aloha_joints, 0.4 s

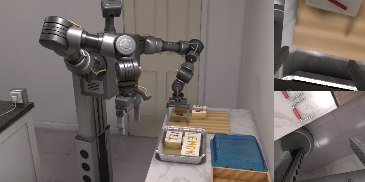R joints -21 128 20 114 -69 29 133, 412 -481 419, 0 0 -100, 0 -100 0, 110. L joints 82 45 -124 130 -61 -29 94, 323 298 92, 0 0 -100, 97 25 0, 110. Torso joints 912. Base. Camera 910 -1368 932, -43 83 -35, 89 45 -3
[1.424, 0.793, -2.156, 2.277, -1.072, -0.511, 1.635, 1.00, -0.359, 2.230, 0.345, 1.995, -1.206, 0.513, 2.326, 1.00, 0.912, 0.000, 0.000, 0.000]

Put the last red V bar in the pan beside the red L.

[1.396, 1.101, -2.148, 2.242, -1.000, -0.496, 1.277, 1.00, -0.361, 2.231, 0.344, 1.993, -1.206, 0.512, 2.325, 1.00, 0.912, 0.000, 0.000, 0.000]
